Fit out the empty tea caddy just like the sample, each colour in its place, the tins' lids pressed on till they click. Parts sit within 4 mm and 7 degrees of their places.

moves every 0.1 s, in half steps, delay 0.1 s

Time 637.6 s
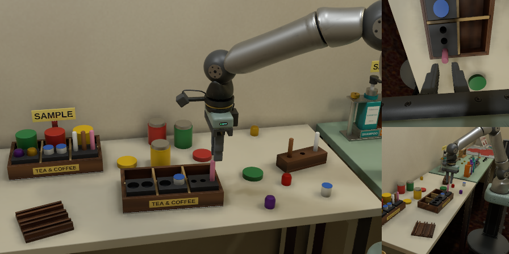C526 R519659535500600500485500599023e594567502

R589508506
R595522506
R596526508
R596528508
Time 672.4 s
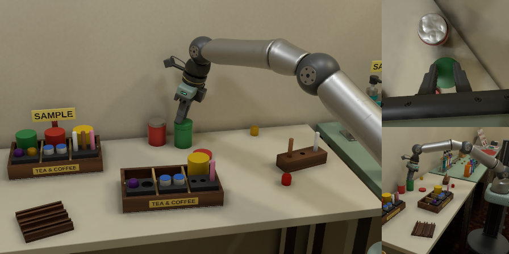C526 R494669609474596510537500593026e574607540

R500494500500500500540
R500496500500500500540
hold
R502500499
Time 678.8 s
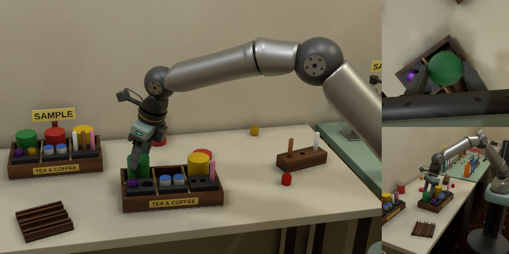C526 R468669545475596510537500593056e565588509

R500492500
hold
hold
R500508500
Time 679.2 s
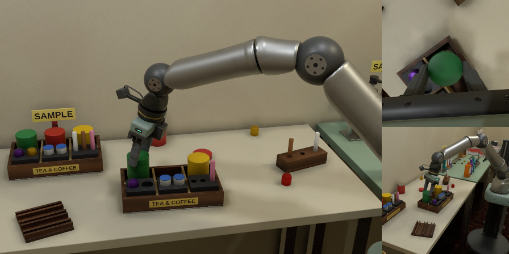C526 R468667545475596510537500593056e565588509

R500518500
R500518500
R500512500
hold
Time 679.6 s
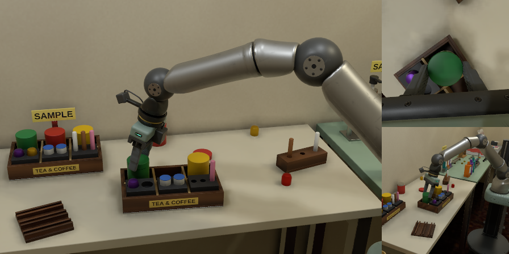C526 R468670545475596510537500593056e565589509

hold
hold
R500500500500500500510
R500500500500500500509
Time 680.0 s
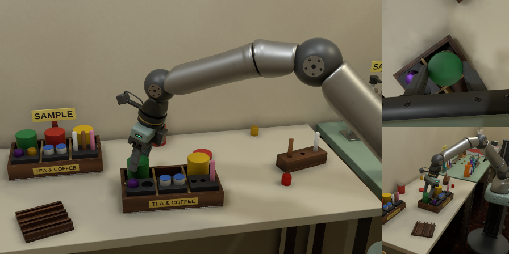C526 R468671545475596510537500593056e565589509

hold
hold
hold
hold
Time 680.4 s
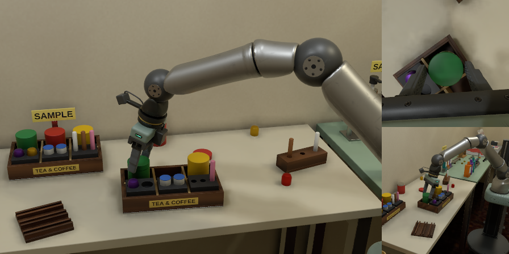C526 R468671545475596510537500593065e565589509

R502472503502506503500
R506446508504512505500
R524446524505516506500
R541466544505520506510e540468502
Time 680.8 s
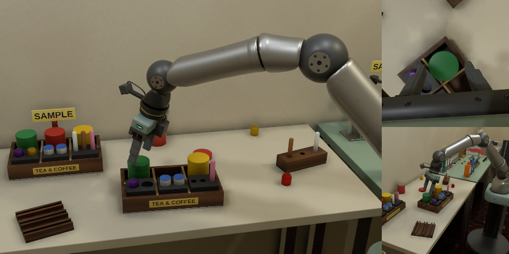C526 R469663546473595513542499591065e567586508

R558494564506522508500
R569522573505520509500
R573536575503520508500
R574536577505520506500
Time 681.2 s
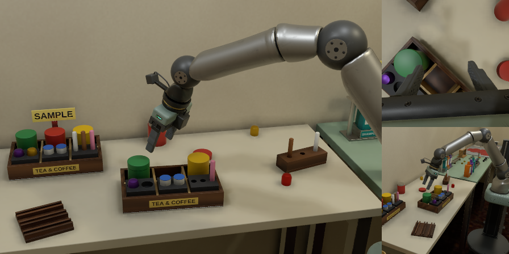C526 R483664560470593522556499583075e575579509

R573536575505518506500
R574536574505518506500
R574536577505520506500
R570534572505518506500
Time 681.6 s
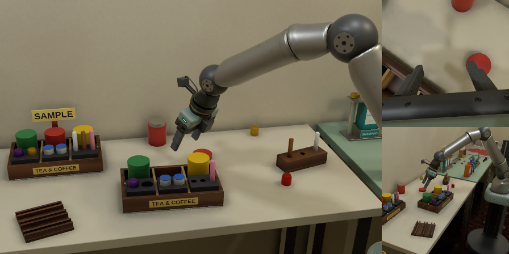C526 R499672577469590530568499574075e582577512

R559528558504514505500
R542520540502510503500
R520510522
R506504508
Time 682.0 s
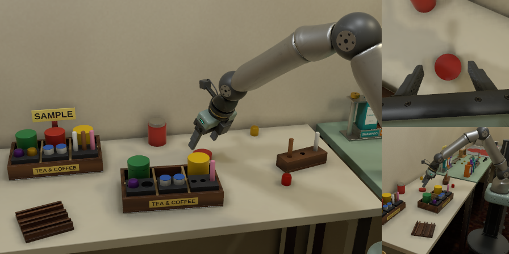C526 R511678589469589535575500567075e585577516

hold
hold
R497524500
R497546500501500502500
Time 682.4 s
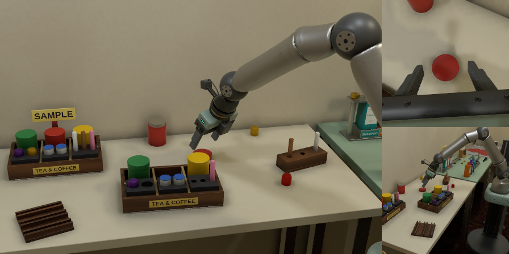C526 R511678589469588535575500567075e585577517

R497550500
R500538500
R500522500
hold
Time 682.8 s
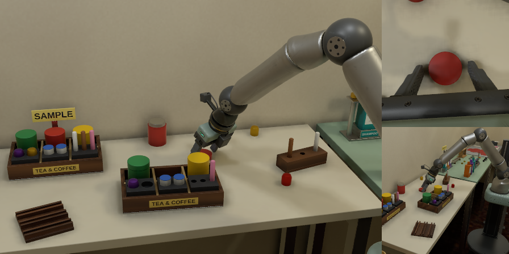C526 R510688589469588535575500567075e582581519

hold
R499500498500500500471
hold
hold
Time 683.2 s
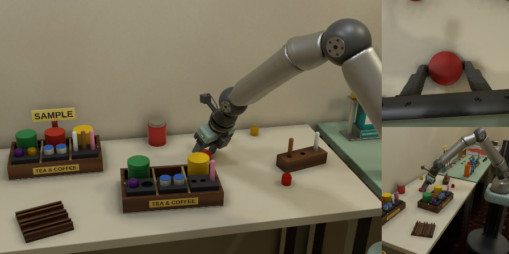C526 R510688589468588535575500567056e581581519

hold
hold
hold
R500478500
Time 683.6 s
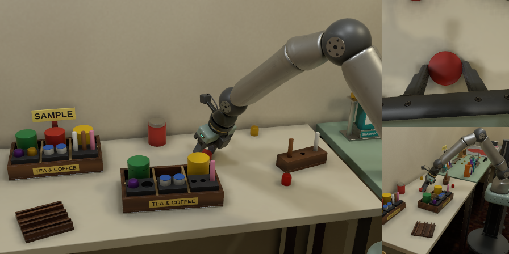C526 R510688589468588535575500567056e581581519

R498452501
R491428507
R475422517
R454432529
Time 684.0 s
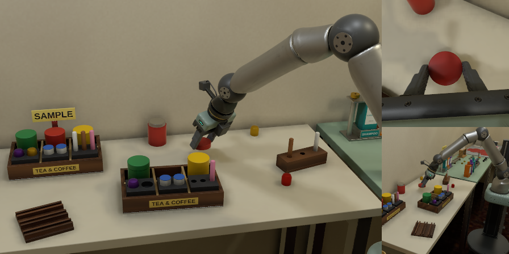C526 R509676590468588535575500567056e584578517

R436452541
R425468550
R420472551
R420476551
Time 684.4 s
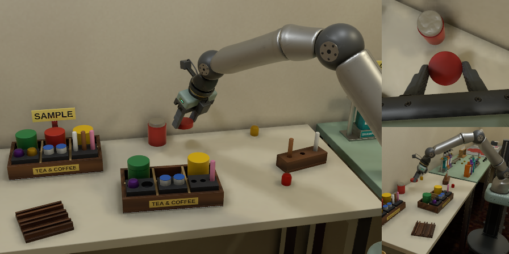C526 R494666599469588535575500567056e578584521

R423478551
R435492544
R449506533
R471518518
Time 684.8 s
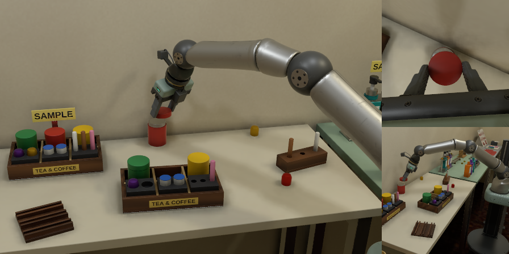C526 R479664609469589535575500567056e567602529

R488526507
R497518502
hold
hold
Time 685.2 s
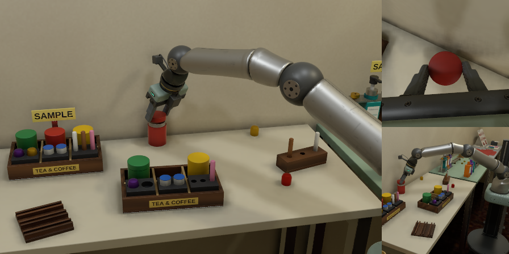C526 R476668611469588535575500567056e563609532

hold
R502508499
R502516499
R501518502
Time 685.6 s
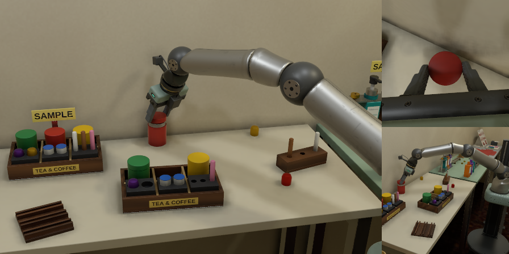C526 R476669611468588535575500567056e563609532

R500520500
R500520500
R500518500
R500524500499500498500
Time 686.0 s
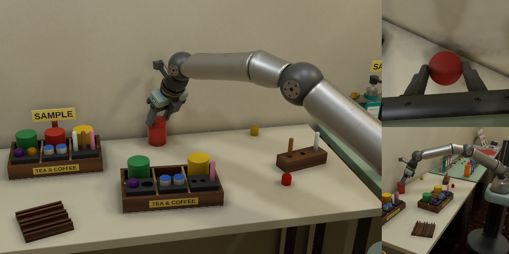C526 R476672611468588536575500567056e563610532

R500530500
hold
hold
R502526499
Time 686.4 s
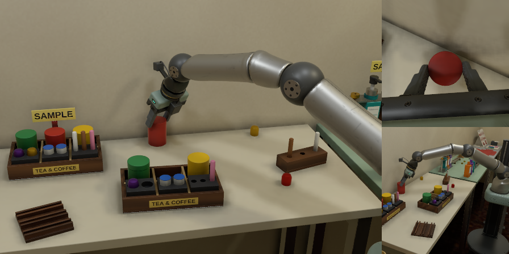C526 R476673611468587536574500567056e563609532

hold
hold
R505512483
R507498464
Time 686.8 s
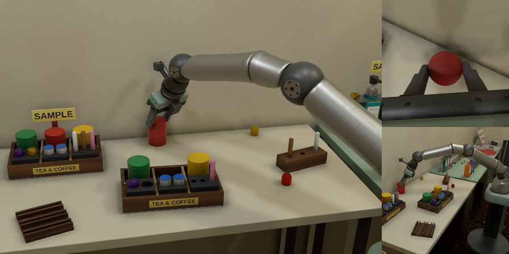C526 R476673611467587536575500567056e563609531

R509482434
R512466416e525420452
R518460407
R516462405
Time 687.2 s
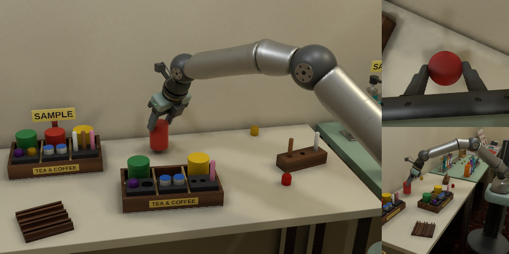C526 R479668595468588535575500567056e567597524

R516462405
R516462405
R516464405
R516464405
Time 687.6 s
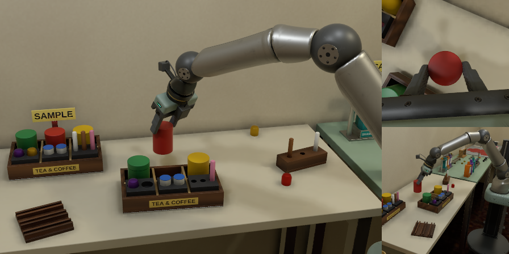C526 R483660574468588535575500567056e573581510

R516464405
R515470409
R512494422
R509518444
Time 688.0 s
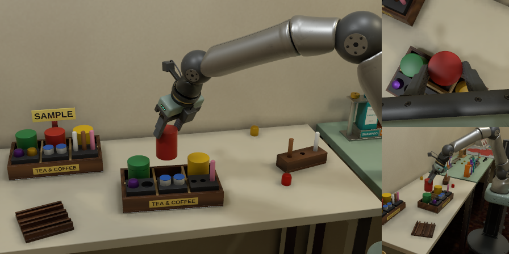C526 R486653554468588535575500567056e580572496

R505532471
R501534489
R500522497
hold
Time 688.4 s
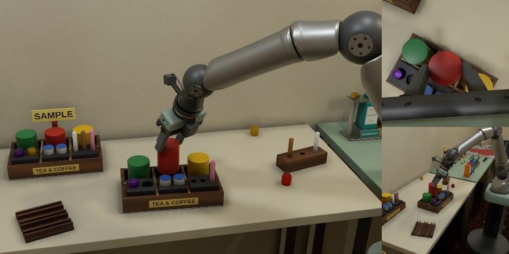C526 R487660548469588535575500567056e581571492

hold
hold
R500512500501500502500
R502526499502500503500
